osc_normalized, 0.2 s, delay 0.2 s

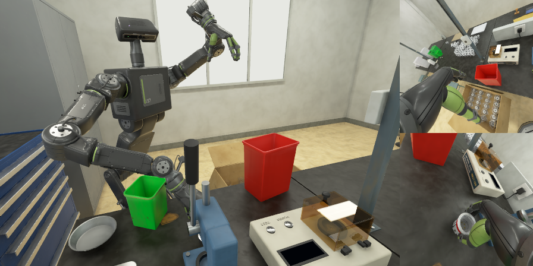R 509 -304 811, 0 1 -100, 99 16 0, 39, tips 15 20 124, 25 74 126, 5 73 125, -10 41 59, -21 39 54. L 450 49 1320, 0 0 -100, -100 0 0, 96, tips 15 12 123, 21 -106 124, 4 -106 125, -13 -107 122, -28 -104 102. Camera 783 -740 1300, -47 82 -33, 87 48 -5

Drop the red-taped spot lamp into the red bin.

[0.018, 0.025, 0.141, -0.007, -0.008, 0.042, 0.50, 0.000, 0.000, 0.000, 0.000, 0.000, 0.000, 0.000, 0.000, 0.000, -0.006, 0.004, -0.002, 0.000, 0.000, 0.000, 0.000, 0.000, 0.000, 0.000, 0.000, 0.000, -1.00, 0.000, 0.000, 0.000, 0.000, 0.000, 0.000, 0.000, 0.000, 0.000, 0.000, 0.000, 0.000, 0.000, 0.000, 0.000]
